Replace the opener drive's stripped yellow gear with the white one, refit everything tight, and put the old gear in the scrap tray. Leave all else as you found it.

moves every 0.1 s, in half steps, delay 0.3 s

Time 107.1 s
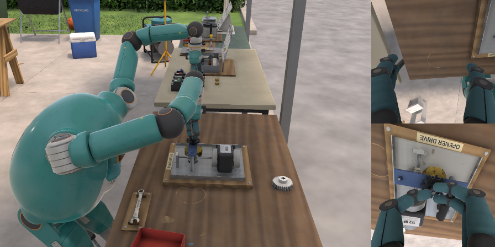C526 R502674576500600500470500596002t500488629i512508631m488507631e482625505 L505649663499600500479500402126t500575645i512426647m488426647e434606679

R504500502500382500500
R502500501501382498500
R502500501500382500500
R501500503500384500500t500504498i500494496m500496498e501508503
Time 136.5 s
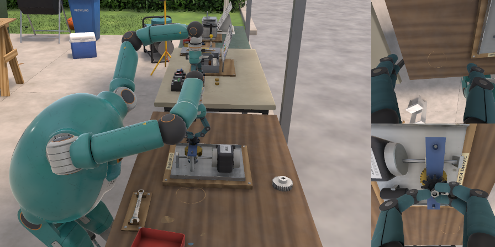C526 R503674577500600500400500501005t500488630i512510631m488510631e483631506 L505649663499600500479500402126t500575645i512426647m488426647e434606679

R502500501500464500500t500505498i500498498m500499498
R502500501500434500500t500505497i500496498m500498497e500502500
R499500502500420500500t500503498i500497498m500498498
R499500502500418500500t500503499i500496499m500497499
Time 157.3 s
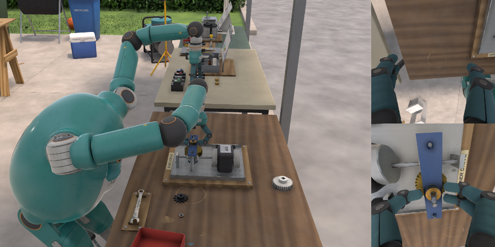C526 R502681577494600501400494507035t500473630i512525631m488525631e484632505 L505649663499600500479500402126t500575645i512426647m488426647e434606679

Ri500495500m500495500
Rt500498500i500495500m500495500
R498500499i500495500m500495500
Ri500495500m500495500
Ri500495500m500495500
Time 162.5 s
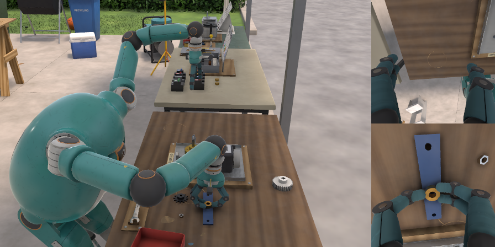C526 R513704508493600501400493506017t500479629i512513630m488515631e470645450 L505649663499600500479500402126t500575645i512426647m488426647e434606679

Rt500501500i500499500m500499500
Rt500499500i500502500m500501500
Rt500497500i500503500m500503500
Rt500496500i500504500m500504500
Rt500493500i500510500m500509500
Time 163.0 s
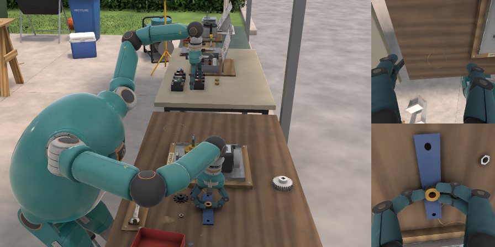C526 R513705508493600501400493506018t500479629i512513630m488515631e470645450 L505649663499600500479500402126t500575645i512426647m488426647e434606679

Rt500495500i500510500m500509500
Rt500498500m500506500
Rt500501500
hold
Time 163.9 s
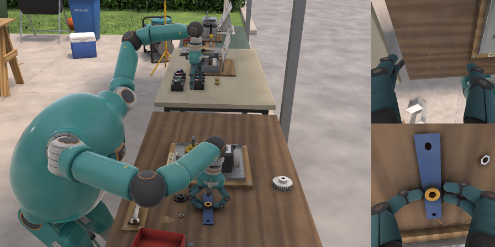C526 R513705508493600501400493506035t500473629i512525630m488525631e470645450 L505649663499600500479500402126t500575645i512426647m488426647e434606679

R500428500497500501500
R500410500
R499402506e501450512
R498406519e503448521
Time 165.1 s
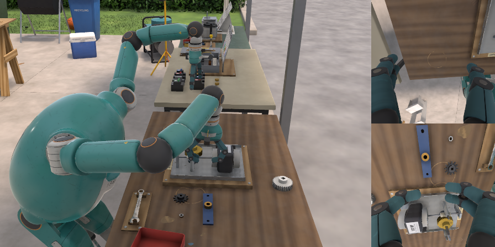C526 R510668525493600500400493506041t500470629i512528630m488528631e475627463 L505649663499600500479500402126t500575645i512426647m488426647e434606679

R482500604e515490586
R484500605e508486587
R483504602
R484510592
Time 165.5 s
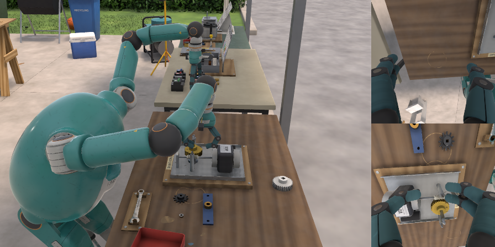C526 R506668548493600499400493506041t500470629i512528630m488528631e481625481 L505649663499600500479500402126t500575645i512426647m488426647e434605679

R488518574
R493522548
R498528523
R499530506
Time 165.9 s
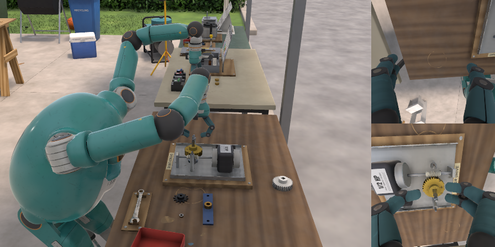C526 R503669570493600499400493506041t500470629i512528630m488528631e482623501 L505649663499600500479500402126t500575645i512426647m488426647e433605679

R500526500
R500516500
hold
hold
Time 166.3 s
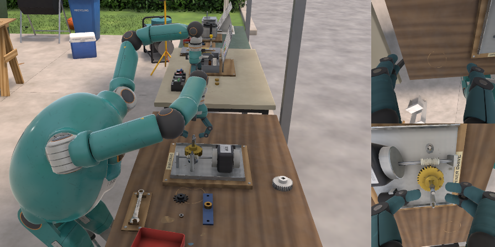C526 R502675577493600500400493506041t500470629i512528630m488528631e482627506 L505649663499600500479500402126t500575645i512426647m488426647e434605679

hold
R500510500
R498522499
R498536499501502498500e504512495
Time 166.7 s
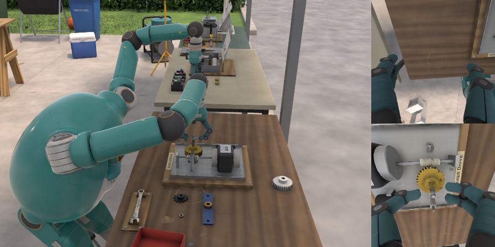C526 R502677577493600500400493506041t500470629i512528630m488528631e483628506 L505649663499600500479500402126t500575645i512426647m488426647e434605679

R500542500e503512493
R501536498e504516495
R501524498
R500512500
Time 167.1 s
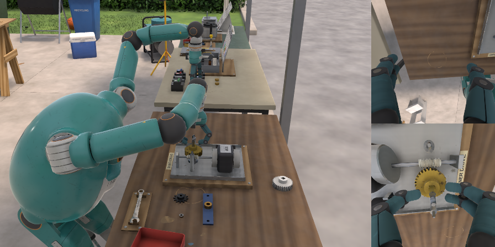C526 R501682577494600500400494507041t500470629i512528630m488528631e483630505 L505649663499600500479500402126t500575645i512426647m488426647e434605679

hold
hold
Rt500506500i500496500m500495499
Rt500507500i500495500
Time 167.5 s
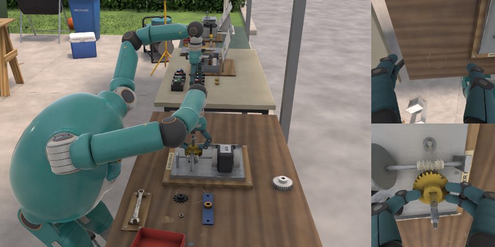C526 R502687576494600500400494507041t500470629i512528630m488528631e484632504 L505649663499600500479500402126t500575645i512426647m488426647e434606679

Ri500495500m500495500
Ri500495500m500495500
Rt500497500i500495500m500495500
Ri500495500m500495500
Ri500495500m500495500
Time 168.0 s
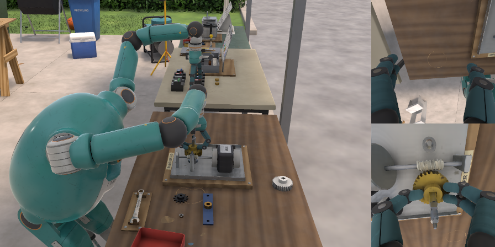C526 R502687576494600500400494507031t500476630i512524630m488524630e484632504 L505649663499600500479500402126t500575645i512426647m488426647e434606679

Ri500495500m500501500
Ri500495500
Rt500503500i500500499m500499500
Rt500507498i500498498m500495498
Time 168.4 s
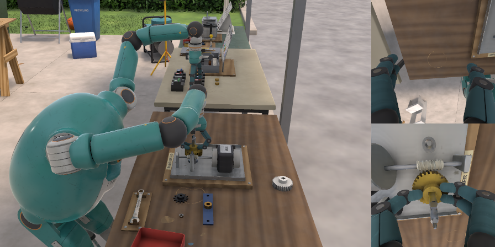C526 R501687576494600500400494507028t500473630i512518630m488519631e484632504 L505649663499600500479500402126t500575645i512426647m488426647e434606679

Rt500508497i500496498m500493498
Rt500507497i500495498
Rt500508497i500493498m500493498
Rt500509496i500493497m500493497
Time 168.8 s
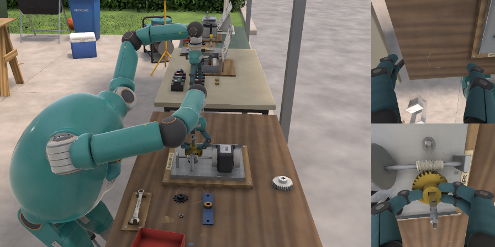C526 R501687576494600500400494507026t500475630i512517630m488519631e484632504 L505649663499600500479500402126t500575645i512426647m488426647e434606679

hold
hold
R500492500
R500484500
R502472501
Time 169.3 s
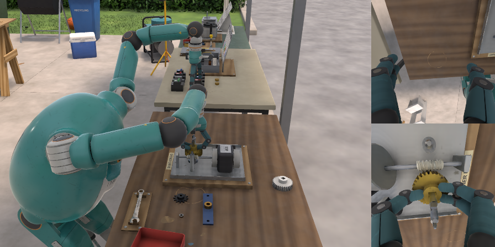C526 R502687576494600500400494507024t500476629i512517630m488518631e484632504 L505649663499600500479500402126t500575645i512426647m488426647e434606679

R502458501
R500442500t500509496i500492496m500492496
R500430500t500511495i500491495m500491495
R500430500t500512494i500490495m500490495e488460507
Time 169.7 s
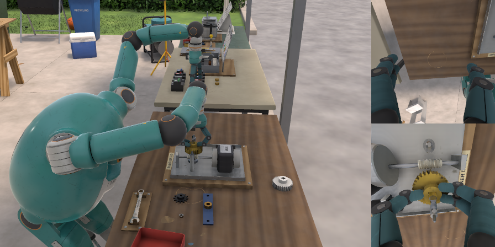C526 R502682577494600500400494507024t500476629i512517630m488518631e484631505 L505649663499600500479500402126t500575645i512426647m488426647e434606679

R501440498m500489495e489466506
R500458491498504499500e492476498
R496474480500508500500e497484483
R489484457500520500500e500488453
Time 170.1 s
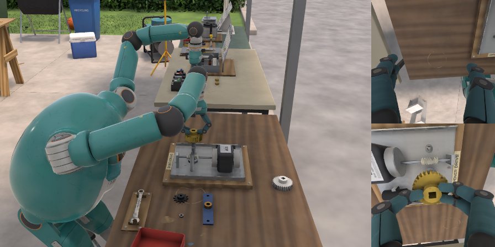C526 R502668576494600501400494507024t500477629i512517630m488518631e482624506 L505649663499600500479500402126t500575645i512426647m488426647e434606679

R484488435500532500500e498488428
R482492421500538500500e495494412
R480498411499542502500e490496405
R479498408499544502500e482496401
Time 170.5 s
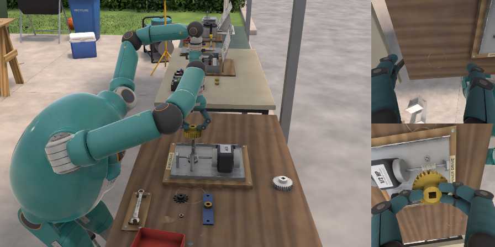C526 R500663570495600501402495518024t500477629i512517630m488518631e481620501 L505649663499600500479499402126t500575645i512426647m488426647e433605679

R478500406499544502500e473492401
R477498408500544500500
R479500408499544502500
R479500408499544502500
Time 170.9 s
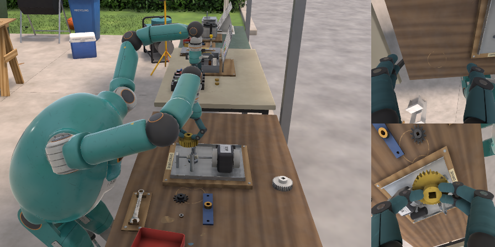C526 R496662550495600503413494548024t500477629i512517630m488518631e479618481 L505649663499600500479499402126t500575645i512426647m488426647e434606679

R479500408499544502500
R479498408499544502500e442494420
R479498408500544500500
R479498408500544500500
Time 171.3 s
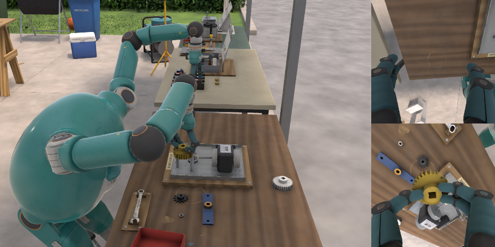C526 R491662530496600505434494574024t500477629i512517630m488518631e470618460 L505649663499600500479499402126t500575645i512426647m488426647e433606679

R479500408499544502500
R479500408497544501500
R479500408497544501500
R477500408500544500500e415504449
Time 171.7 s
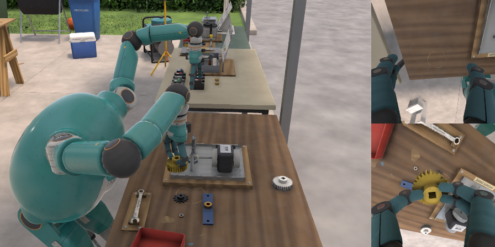C526 R486662510498600506462494592024t500477629i512517630m488518631e457618443 L505649663499600500479499402126t500575645i512426647m488426647e433606679

R477500408500544500500e413504455
R477498408499544502500e416506463
R479500408499544502500
R481500409498544499500
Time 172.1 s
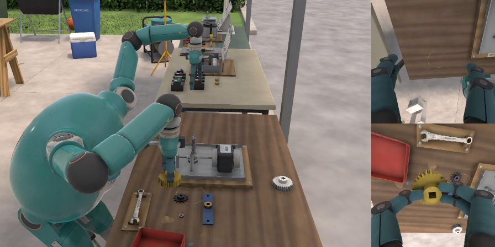C526 R482662490500600506495494600024t500477629i512517630m488518631e439620430 L505649663499600500479499402126t500575645i512426647m488426647e433606679

R480504411498546499500
R480516416499548502500
R482530425499548502500
R486550440498548499500
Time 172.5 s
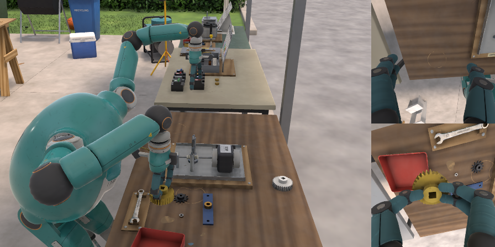C526 R477662470502600506528494596024t500477629i512517630m488518631e421622422 L505649663499600500479499402126t500575645i512426647m488426647e434606679

R490566460498548499500
R493574477500540500500
R498570490500530500500
R499552497500518500500
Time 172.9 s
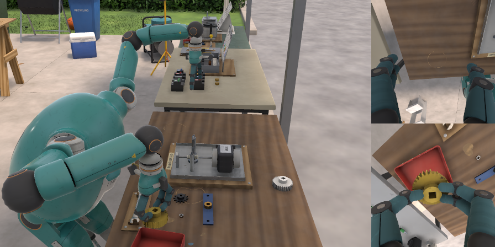C526 R474671455504600505561494579024t500477629i512517630m488518631e407625420 L505649663499600500479499402126t500575645i512426647m488426647e434606679

R500534500
R499516502
hold
hold
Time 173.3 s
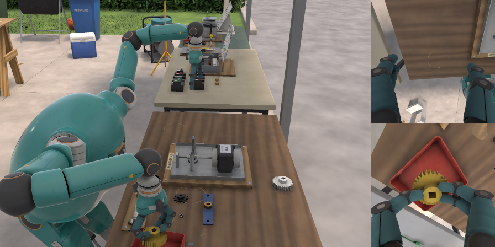C526 R473684452504600504575494565024t500477629i512517630m488518631e403627419 L505649663499600500479500402126t500575645i512426647m488426647e433606679

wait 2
R503512499
R503528499
R500546500
R498556499498500499500
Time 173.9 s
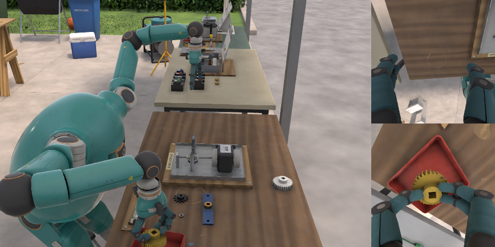C526 R473685453504600504575494566024t500477629i512517630m488518631e402627419 L505649663499600500479500402126t500575645i512426647m488426647e434606679

R500548500
R500530500
R500514500
hold
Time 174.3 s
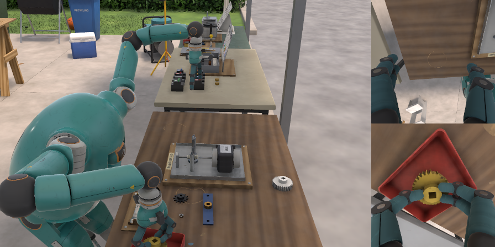C526 R473695452504600504575494566024t500477629i512517630m488518631e403628419 L505649663499600500479500402126t500575645i512426647m488426647e434606679

hold
R500500500
R500504500
R500508500
R500512500
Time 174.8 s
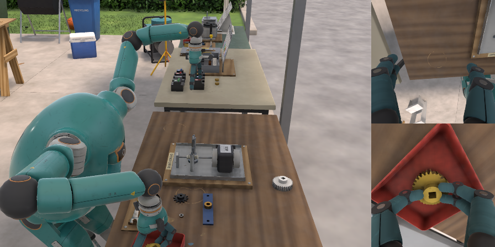C526 R473699452505600504575494566024t500477629i512517630m488518631e404628419 L505649663499600500479500402126t500575645i512426647m488426647e434606679

R500512500t500511495
R500500500t500506498i500495498m500495498
Rt500500501i500500501m500500501
R500500500t500498500i500502500m500502500
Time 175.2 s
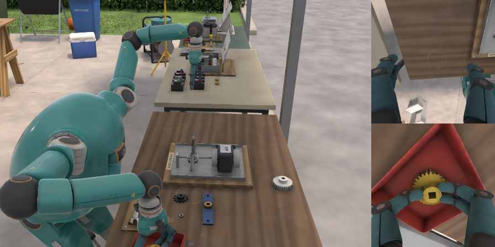C526 R473700452505600504575494566024t500476629i512516630m488518630e404628419 L505649663499600500479500402126t500575645i512426647m488426647e434606679

Rt500497500i500503500m500503500
Rt500496500i500504500m500504500
Rt500493500i500511500m500510500
Rt500496500m500508500
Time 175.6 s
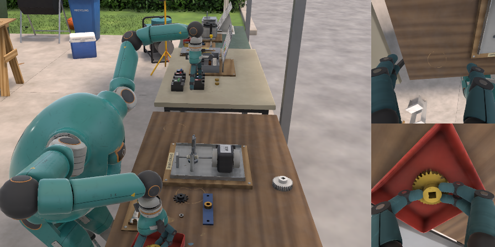C526 R473700452505600504575494566027t500475630i512518631m488519631e404628419 L505649663499600500479500402126t500575645i512426647m488426647e434606679

Rt500499500i500507500
hold
hold
hold
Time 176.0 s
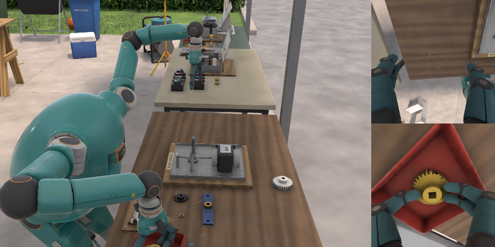C526 R473700452505600504575494566041t500469630i512527631m488528631e404629419 L505649663499600500479500402126t500575645i512426647m488426647e434606679

hold
R500488500
R500472500
R500450500
R500430500502500501500
R501418498
